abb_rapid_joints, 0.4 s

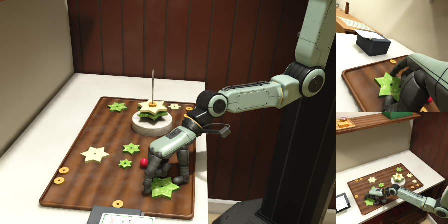R joints 19 -3 95 14 -42 1, 604 -112 11, 30 15 -94, 90 -38 22, 39, tips 22 23 128, 27 109 150, 8 52 90, -14 48 79. Torso joints 735. Base. Camera 1125 385 624, -64 -61 -47, -70 71 4
MoveAbsJ [19.3,-2.8,94.8,14.0,-41.7,0.7], vmax, fine, tool0;
g_MoveTo 38.6;
Set_thumb [21.7,23.0,128.1];
Set_index [27.5,109.0,150.1];
Set_middle [8.2,52.4,89.8];
Set_ring [-13.6,48.2,79.4];
Set_torso [735.1];
Set_base [0.0,0.0,0.0];

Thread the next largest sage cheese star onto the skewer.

MoveAbsJ [19.3,-2.9,94.5,14.0,-41.2,0.6], vmax, fine, tool0;
g_MoveTo 19.6;
Set_thumb [21.7,22.2,128.6];
Set_index [27.7,87.3,149.3];
Set_middle [8.2,52.4,89.9];
Set_ring [-13.6,48.2,79.5];
